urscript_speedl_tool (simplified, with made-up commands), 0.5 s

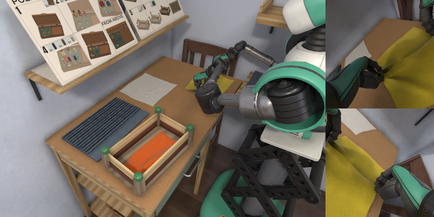R 345 752 1235, 0 100 0, -88 0 47, 0, tips 18 38 123, 23 51 124, 7 45 125, -10 43 56, -22 42 51. L 220 750 1058, 1 100 -1, 74 -1 -67, 0, tips 19 -47 122, 23 -61 124, 5 -46 123, -10 -43 56, -22 -41 51. Base. Camera 1585, 0 65 76, 100 0 0

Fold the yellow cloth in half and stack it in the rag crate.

right: speedl(in_tool([0.000, 0.001, -0.022, 0.00, 0.00, -0.01]), a=5)
right: rq_move(255)
right: set_thumb([0.000, 0.000, 0.000])
right: set_index([0.000, 0.000, 0.000])
right: set_middle([0.000, 0.000, 0.000])
right: set_ring([0.000, 0.000, 0.000])
right: set_little([0.000, 0.000, 0.000])
left: speedl(in_tool([0.000, 0.000, -0.022, 0.00, 0.00, 0.01]), a=5)
left: rq_move(255)
left: set_thumb([0.000, 0.000, 0.000])
left: set_index([0.001, 0.002, 0.000])
left: set_middle([0.000, 0.000, 0.000])
left: set_ring([0.000, 0.000, 0.000])
left: set_little([0.000, 0.000, 0.000])
set_base([0.000, 0.000, 0.000])
